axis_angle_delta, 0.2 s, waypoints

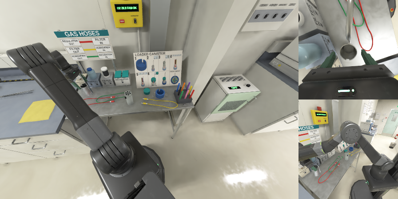R 698 -67 115, -20 -16 -97, -61 79 0, 83. Base. Camera -112 -52 664, 46 -43 -78, -68 -73 0

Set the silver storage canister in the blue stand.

position: -0.2 -0.2 -1.9
base: 0.0 0.0 0.0
